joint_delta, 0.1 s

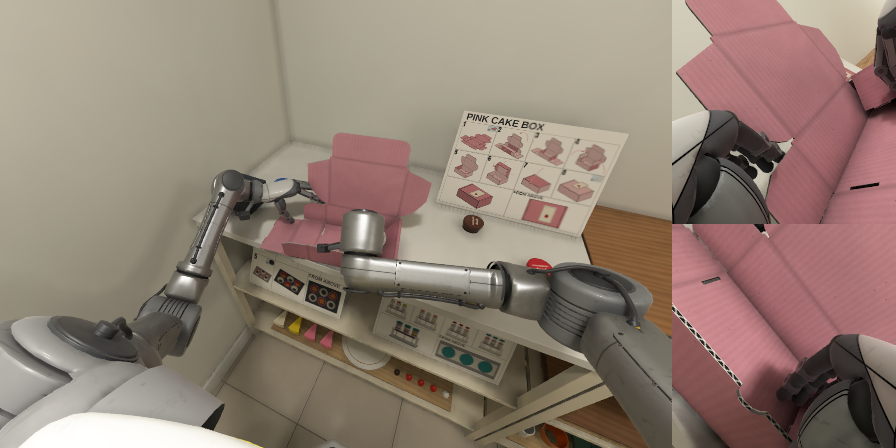R joints 70 12 -82 102 30 -95 83, 562 136 895, 6 -20 -98, 96 28 0, 65, tips 13 17 136, 24 94 138, 7 100 136, -11 103 131. L joints 16 32 16 98 79 -72 -43, 651 379 907, 35 -39 -85, -62 59 -52, 101, tips 10 5 134, 25 -113 135, 7 -113 136, -12 -113 131. Torso joints 730. Base. Head 25 43. Camera 127 36 1434, 66 30 -69, 42 -91 0

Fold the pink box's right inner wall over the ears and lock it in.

R502498501491502506495476t499518496i500490499m500493499r499496500 L498489506485515508476501t500500501i500500500m500500500r500500500 B500500500 E499500
